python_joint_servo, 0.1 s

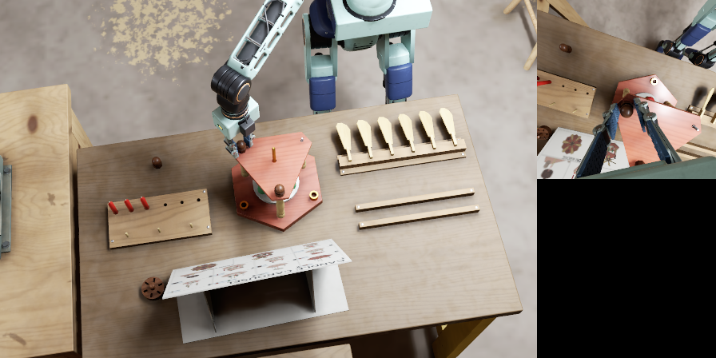R joints 44 38 -2 76 1 66 101, 438 -416 182, 0 0 -100, -54 84 0, 34. Torso joints 394. Base. Camera 1282 -407 1747, -43 3 -90, 15 99 -4
arm.servo_j([0.774, 0.664, -0.032, 1.320, 0.018, 1.158, 1.765])
arm.gripper.move(0.034)
torso.move(0.394)
base.move(0.000, 0.000, 0.000)

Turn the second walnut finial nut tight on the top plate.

arm.servo_j([0.829, 0.663, 0.056, 1.323, -0.041, 1.156, 1.349])
